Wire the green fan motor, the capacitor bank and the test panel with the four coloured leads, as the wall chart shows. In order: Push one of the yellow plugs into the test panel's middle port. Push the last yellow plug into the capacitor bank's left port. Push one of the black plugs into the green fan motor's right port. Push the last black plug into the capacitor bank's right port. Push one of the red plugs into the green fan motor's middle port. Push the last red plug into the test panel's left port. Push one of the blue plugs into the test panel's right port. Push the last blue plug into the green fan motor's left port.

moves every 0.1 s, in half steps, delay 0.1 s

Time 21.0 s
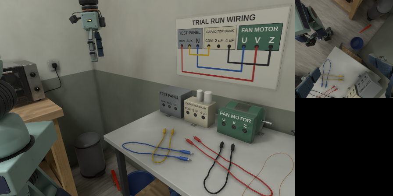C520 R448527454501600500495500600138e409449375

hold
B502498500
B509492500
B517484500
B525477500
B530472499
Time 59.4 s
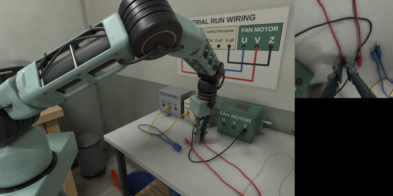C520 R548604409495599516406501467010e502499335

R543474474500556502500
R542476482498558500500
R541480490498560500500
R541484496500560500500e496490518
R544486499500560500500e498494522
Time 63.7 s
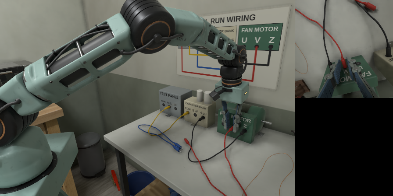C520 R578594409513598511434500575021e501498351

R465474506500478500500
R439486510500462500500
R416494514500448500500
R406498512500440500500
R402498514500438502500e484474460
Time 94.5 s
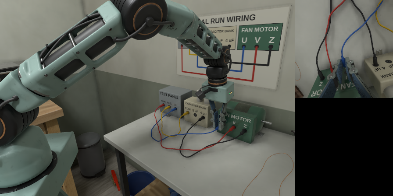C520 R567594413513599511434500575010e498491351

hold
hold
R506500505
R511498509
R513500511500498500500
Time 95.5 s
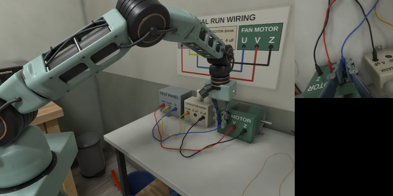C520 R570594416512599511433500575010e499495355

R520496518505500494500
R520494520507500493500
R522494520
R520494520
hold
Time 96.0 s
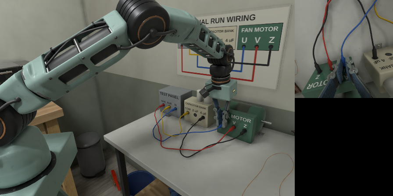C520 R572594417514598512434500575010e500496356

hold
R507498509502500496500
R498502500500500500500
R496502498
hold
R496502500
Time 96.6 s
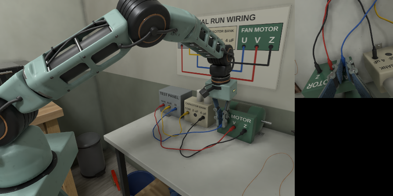C520 R572594417514598512434500575010e499495355

hold
R496502500500500502513
hold
hold
hold
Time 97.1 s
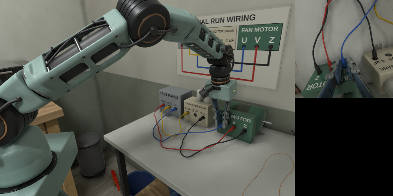C520 R571594417513598512434500575022e499495355

R500496500
R500484500
R498468498
R493448493
R485434486498500500521
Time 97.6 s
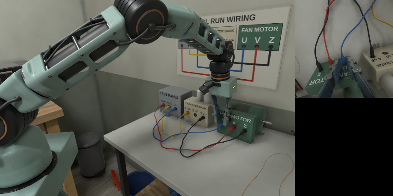C520 R571590417513598512434500575023e499494355

R474426475
R463428466
R459440464
R463456466e468458463
R476478479e483478474
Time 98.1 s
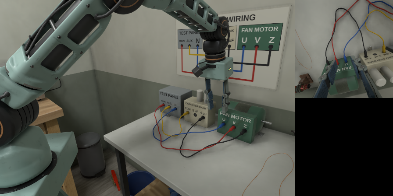C520 R562572409514598512434501575044e489479348

R493494491e495496491
Re502502502
hold
hold
R500500500
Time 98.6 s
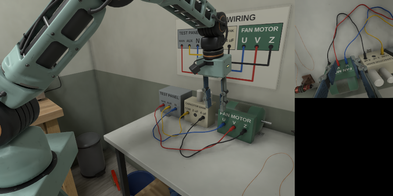C520 R560570407513598511434500575044e487476345

hold
hold
hold
hold
hold
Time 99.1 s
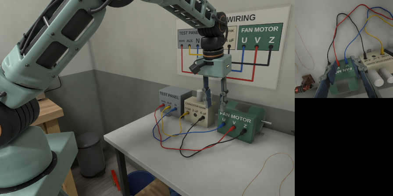C520 R560570407513598511434500575044e487476345

hold
hold
hold
hold
hold
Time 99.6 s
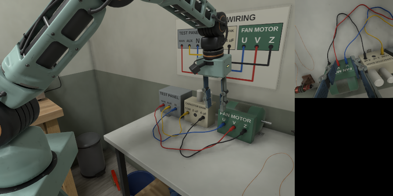C520 R560570407513598511434500575044e487476345

done
